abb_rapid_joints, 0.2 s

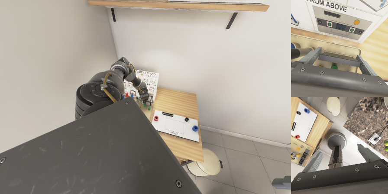R joints 128 28 -91 137 -75 35 -156, 352 -160 536, 0 0 -100, 0 -100 0, 110. L joints 62 60 -124 78 -20 -23 -29, 437 597 41, 28 26 -92, 68 -73 0, 110. Torso joints 920. Base. Head 58 49. Camera 92 66 834, 35 56 -75, 85 -53 0
T_ROB_R: MoveAbsJ [128.2,27.6,-91.5,136.8,-74.5,34.6,-156.3], vmax, fine, tool0;
T_ROB_R: g_MoveTo 110.0;
T_ROB_L: MoveAbsJ [61.9,59.9,-123.8,77.9,-19.8,-23.4,-28.8], vmax, fine, tool0;
T_ROB_L: g_MoveTo 110.0;
Set_torso [920.4];
Set_base [0.0,0.0,0.0];
Set_head [57.8,48.6];

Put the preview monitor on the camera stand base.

T_ROB_L: MoveAbsJ [62.1,60.0,-123.7,78.2,-19.9,-23.6,-28.8], vmax, fine, tool0;
T_ROB_L: g_MoveTo 70.0;
Set_base [-0.1,0.0,0.0];
Set_head [57.7,48.6];
